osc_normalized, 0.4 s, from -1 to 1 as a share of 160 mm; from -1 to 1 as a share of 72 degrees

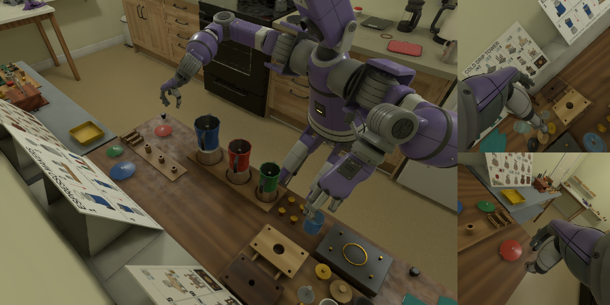R 467 -448 147, 0 1 -100, 50 -86 -1, 37, tips 15 21 124, 24 73 125, 6 73 125, -9 40 66. L 460 340 302, 0 0 -100, -100 0 0, 93, tips 15 7 125, 24 -101 125, 6 -101 125, -10 -40 66. Base. Camera 865 512 832, -42 -58 -70, -81 59 0

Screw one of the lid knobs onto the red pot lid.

[0.023, -0.527, -0.270, -0.003, 0.008, 0.114, 0.42, 0.003, 0.012, -0.002, 0.003, -0.009, -0.004, 0.000, -0.009, -0.002, -0.004, 0.000, 0.001, 0.000, 0.000, 0.000, 0.000, 0.000, 0.000, -0.94, 0.000, 0.000, 0.000, 0.000, 0.000, 0.000, 0.000, 0.000, 0.000, 0.000, 0.000, 0.000, 0.000, 0.000, 0.000]
